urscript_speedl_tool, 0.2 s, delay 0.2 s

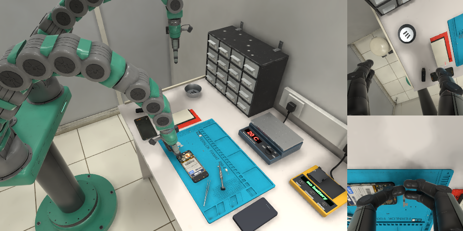R -37 799 641, 13 99 6, -50 1 87, 0, tips 0 -8 129, 12 6 130, -12 5 130. L -14 562 1071, 0 100 0, 0 0 -100, 126, tips 0 75 145, 12 -74 147, -12 -74 147. Camera 819, -3 68 73, 100 4 0

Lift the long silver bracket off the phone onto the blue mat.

speedl(in_tool([0.002, -0.002, 0.012, 0.00, 0.00, 0.00]), a=5) # right
rq_move(254) # right
set_thumb([0.000, 0.000, 0.000]) # right
set_index([0.000, 0.000, 0.000]) # right
set_middle([0.000, 0.000, 0.000]) # right
speedl(in_tool([0.000, 0.000, 0.000, 0.00, 0.00, 0.00]), a=5) # left
rq_move(0) # left
set_thumb([0.000, 0.000, 0.000]) # left
set_index([0.000, 0.000, 0.000]) # left
set_middle([0.000, 0.000, 0.000]) # left
